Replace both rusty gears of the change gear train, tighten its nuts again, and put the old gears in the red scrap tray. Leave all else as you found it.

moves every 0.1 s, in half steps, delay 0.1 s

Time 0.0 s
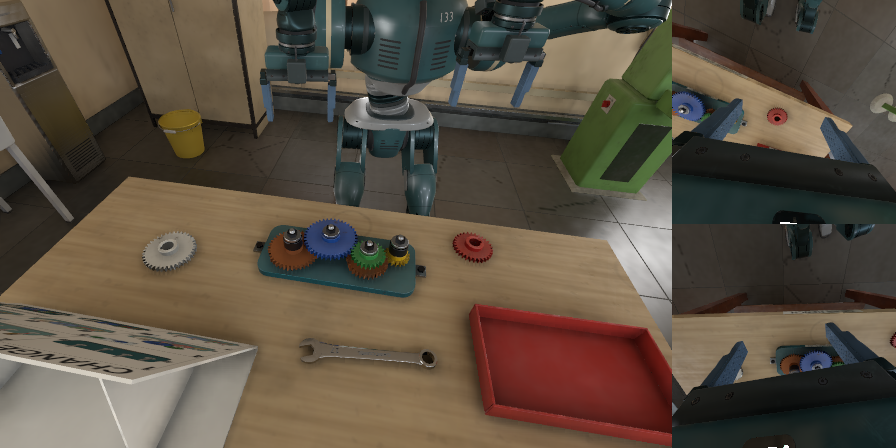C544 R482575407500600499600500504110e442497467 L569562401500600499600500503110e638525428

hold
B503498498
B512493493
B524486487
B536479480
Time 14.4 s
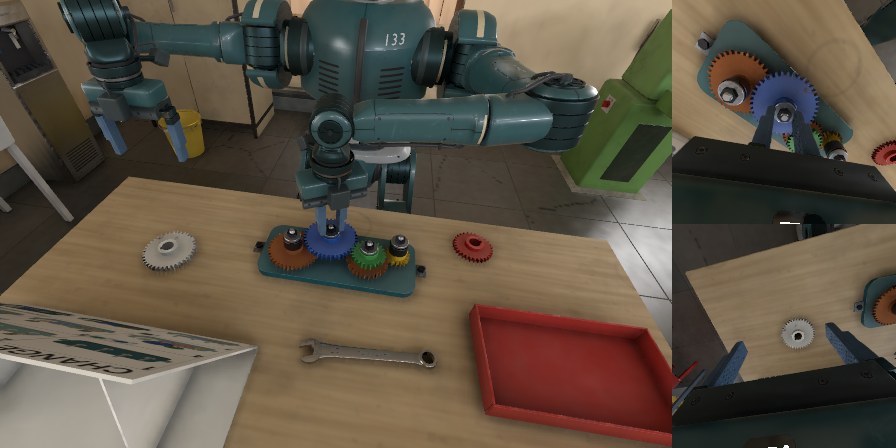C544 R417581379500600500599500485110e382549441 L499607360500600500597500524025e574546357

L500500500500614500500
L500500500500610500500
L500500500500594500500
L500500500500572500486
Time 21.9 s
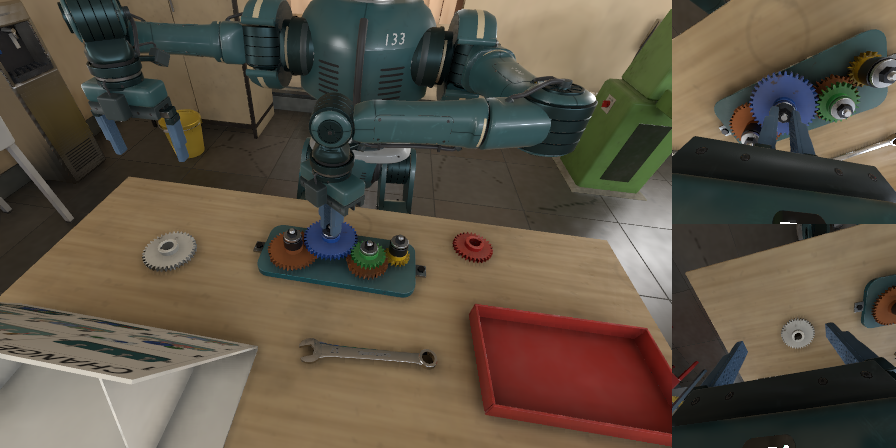C544 R417581379500600500599500485110e382549441 L499606360500600500568500427016e574548357

L501500498500500500494
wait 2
L500500500500454500500
L500500500498406499500
L500500500498386499500e497490500
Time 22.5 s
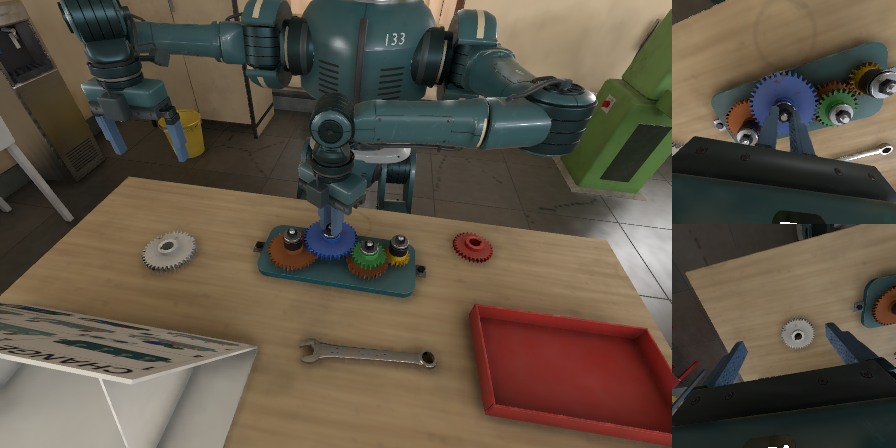C544 R417581379500600500599500485110e382549441 L499606360500600500583500444016e574548357

L500500500500386500500
L500500500500384500500
L500500500498386499500
L500500500498386499500e499486502
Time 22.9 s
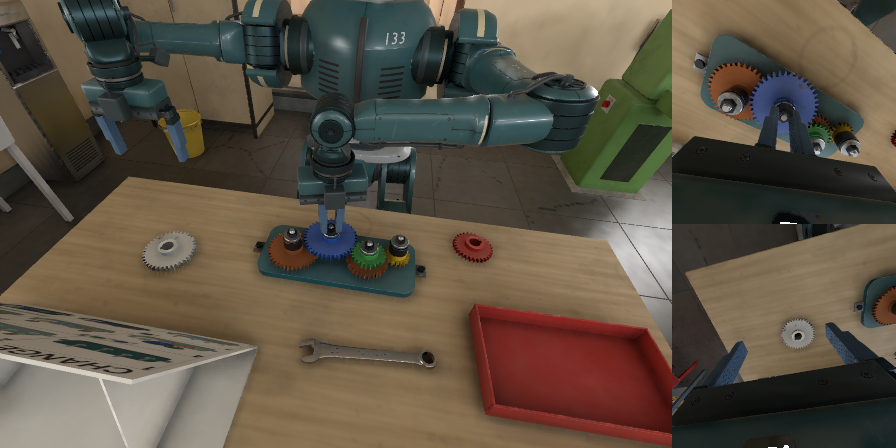C544 R417581379500600500599500485110e382548441 L499606360500600500597500524016e574547357

L500500500500386500500
L498500499500386500500
L498500499500386500500
L498498499498386499500
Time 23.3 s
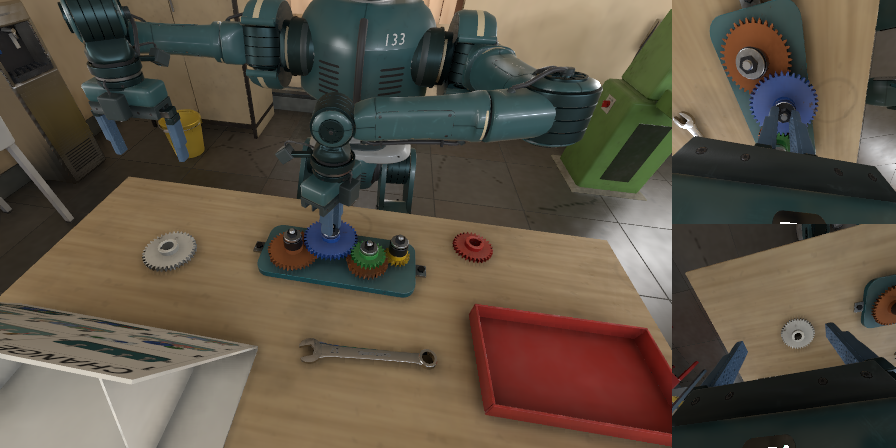C544 R417581379500600500599500485110e382549441 L499606360500600500538500592016e574544357

L498498499498386499500
L498498499500384500500
L498498499500384500500e499486502
L498498499500384500500
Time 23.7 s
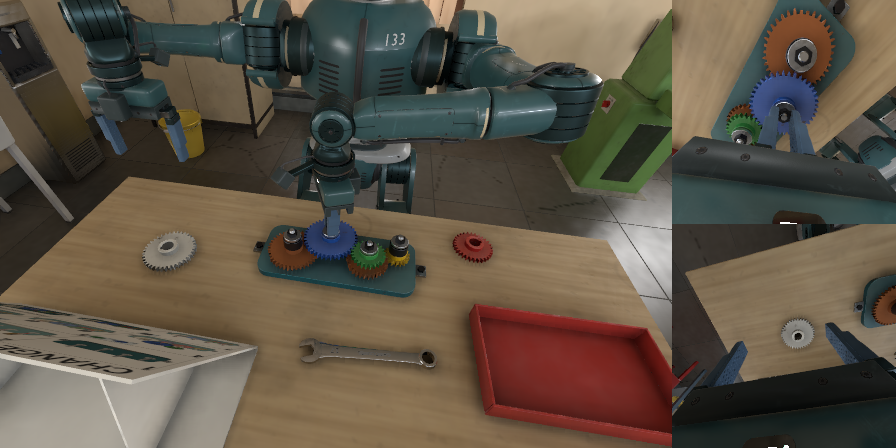C544 R417581379500600500599500485110e382549441 L499606360500600500467500594016e574543358

L498498499498386499500
L500498497498386499500
L500498497498386499500
L500498497498388499500
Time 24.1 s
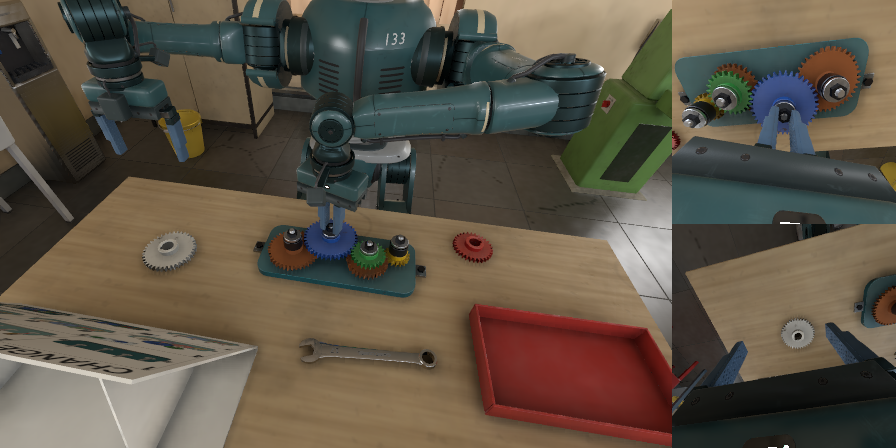C544 R417581379500600500599500485110e382549441 L499606360500600500408500539016e573541358

L500498497498384499500e498482503
L500498497498384499500
L500498497498386499500
L500498497498386499500
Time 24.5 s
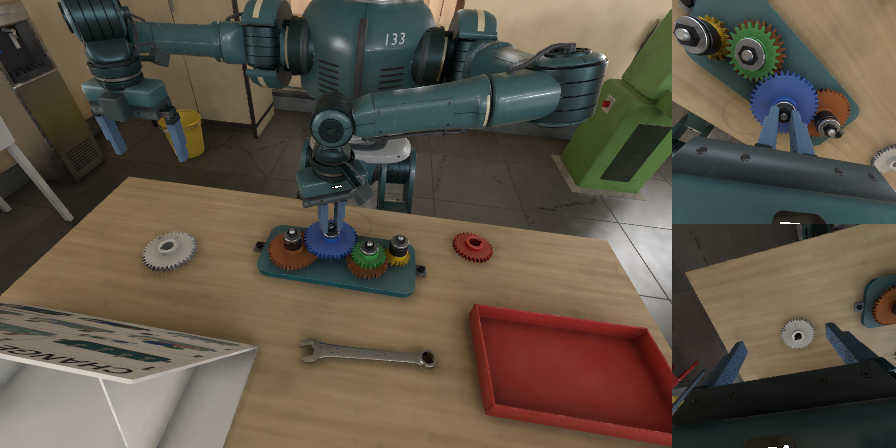C544 R417581379500600500599500485110e382549441 L499606360500600500409500458016e573538358

L500498497498388499500
L500498497498406499500
L500498497498430499515
L500498497500462500508
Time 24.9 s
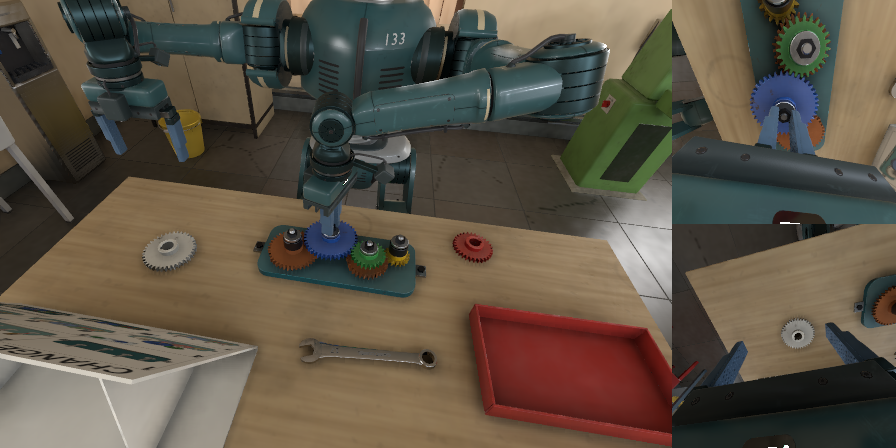C544 R417581379500600500599500485110e382549441 L499606360500600500461500408016e573536359

L501498498500488500500
hold
L500502500500508500500
L500502500500546500500
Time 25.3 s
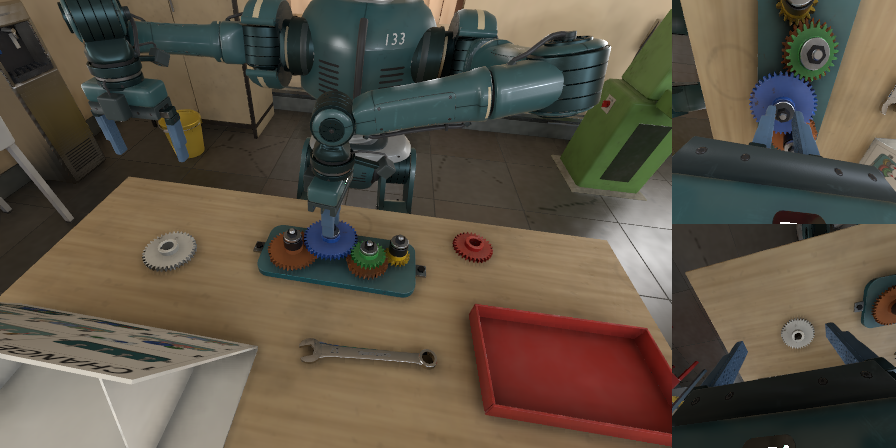C544 R417581379500600500599500485110e382549441 L499606360500600500469500405024e573535359

L500500500500588500500
L500500500500612500500e501508498
L500500500500614500500
L500500500500616500500
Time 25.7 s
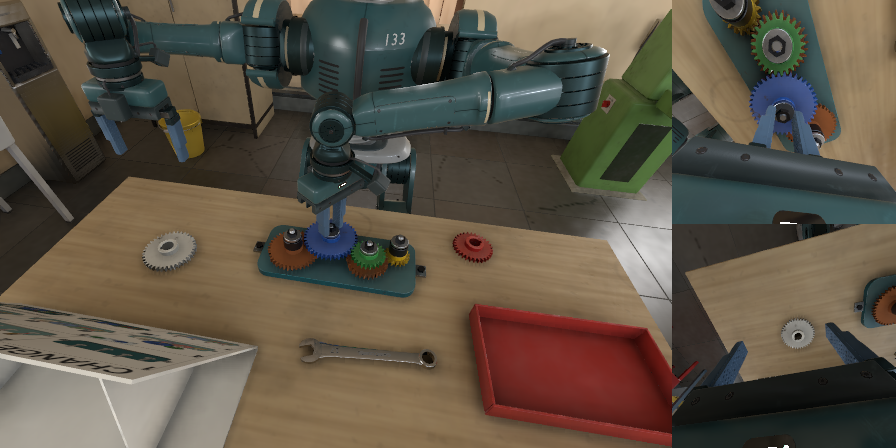C544 R417581379500600500599500485110e382549441 L499606360500600500420500441024e573537359

L500500500500612500500
L500500500500612500500
L500500500500616500500
L500500500500616500500
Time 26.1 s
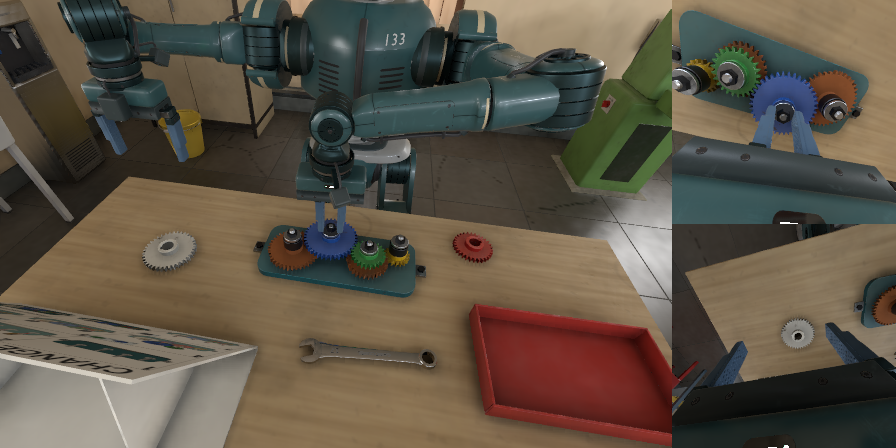C544 R417581379500600500599500485110e382549441 L499606360500600500404500529024e573540358

L500500500502614501500
L500500500502614501500
L500500500500614500500e503502500
L500500500500612500500
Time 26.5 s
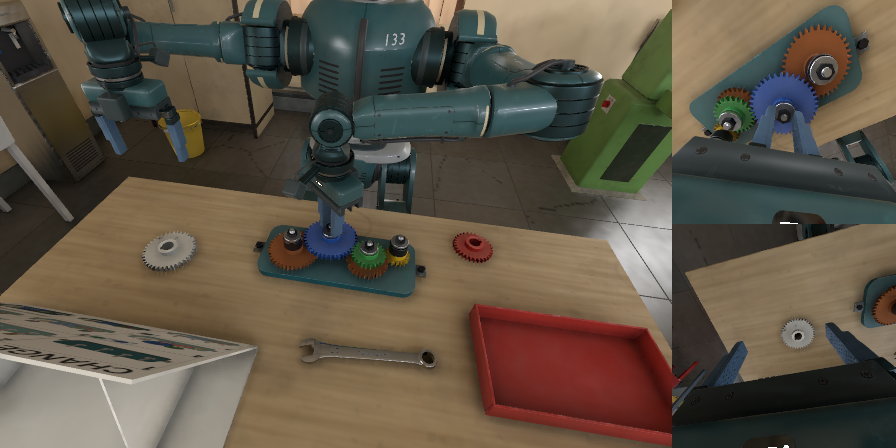C544 R417581379500600500599500485110e382549441 L499606360500600500449500586024e574543358

L500500500500614500500
L500500500502616501500
L500500500502614501500
L500500500500612500500
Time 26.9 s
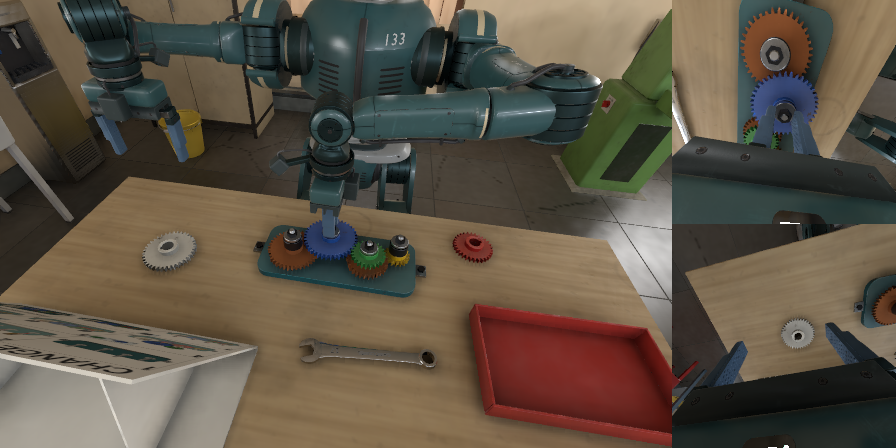C544 R417581379500600500599500485110e382549441 L499606360500600500529500596024e574544357

L500500500500614500500
L500500500500616500500
L500502500502614501500
L500500500502614501500e503504500
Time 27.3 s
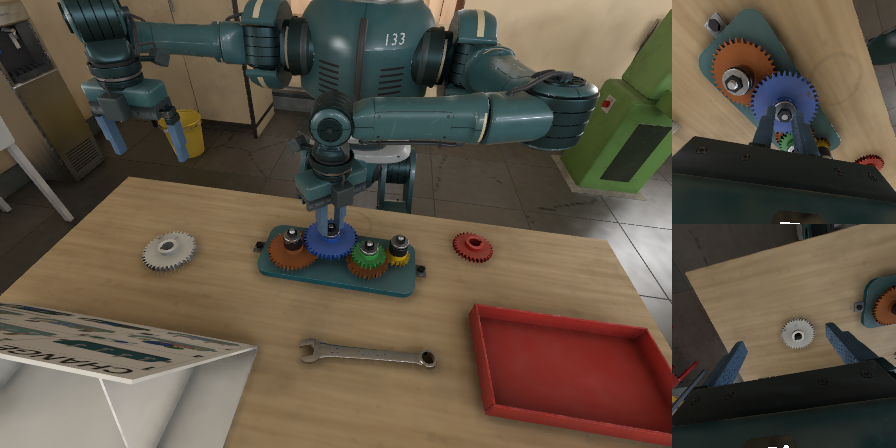C544 R417581379500600500599500485110e382549441 L499606360500600500594500533024e574547357

L500500500500614500500
L500500500500614500500
L500500500500612500500
L500500500500592500500
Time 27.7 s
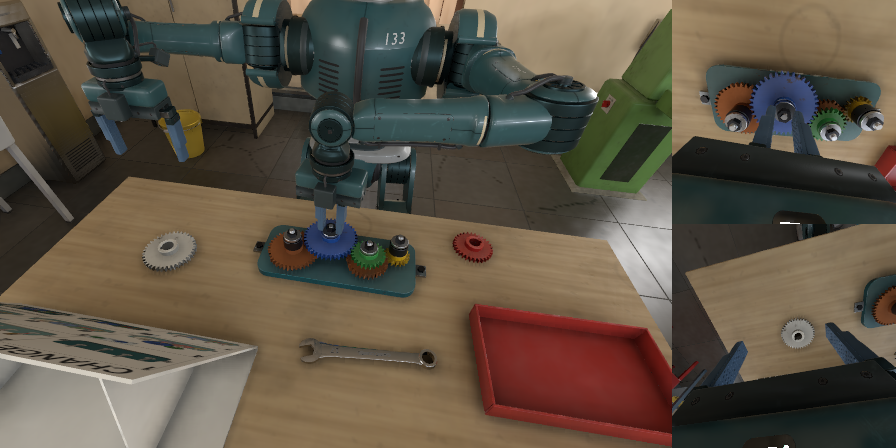C544 R417581379500600500599500485110e382549441 L499606360500600500589500454024e574548357

L500500500500570500500
L500500500500538500500
L500500500500514500500
hold
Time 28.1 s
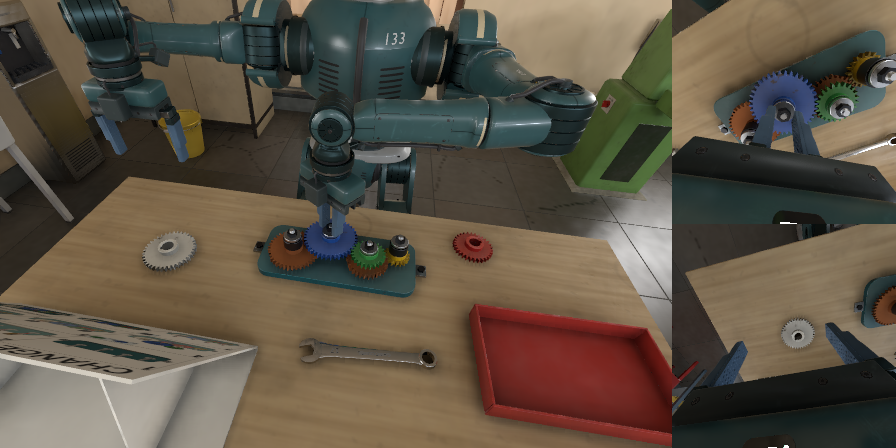C544 R417581379500600500599500485110e382549441 L499606360500600500568500427024e574548357

L500500500500500500487
hold
hold
hold
